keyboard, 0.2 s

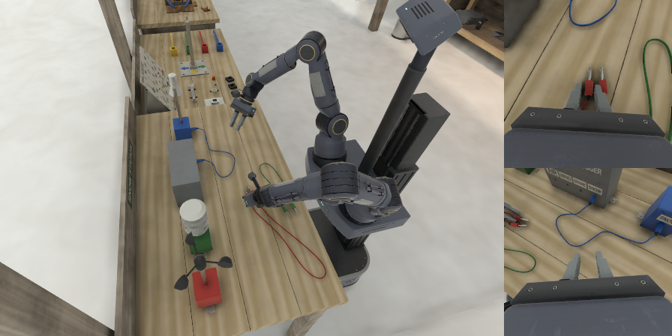R -55 883 1015, -40 79 -47, -76 0 65, 29. L 20 994 687, -32 79 52, 85 1 52, 24. Base. Camera 1010, 2 76 65, 100 -3 0

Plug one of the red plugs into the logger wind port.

L> w1 x24
